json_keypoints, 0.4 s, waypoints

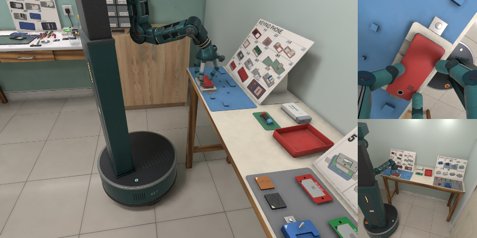R 304 -249 44, 1 0 -100, -94 33 -1, 57, tips 0 -31 155, 35 20 156, -35 20 156. Base. Camera -272 -1011 482, 40 70 -59, 87 -49 2
{"arm": {"points": [303.5, -248.1, 163.8, 340.9, -261.4, 44.2, 268.0, -235.7, 43.5], "thumb": [0.0, -31.0, 155.0], "index": [34.5, 19.9, 155.7], "middle": [-34.6, 20.0, 155.7]}, "base": [0.0, 0.0, 0.000]}

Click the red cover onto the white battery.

{"arm": {"points": [302.7, -247.7, 164.6, 333.1, -258.5, 44.9, 274.3, -237.8, 44.4], "thumb": [0.0, -20.2, 151.7], "index": [30.5, 16.9, 154.8], "middle": [-30.6, 17.0, 154.8]}}
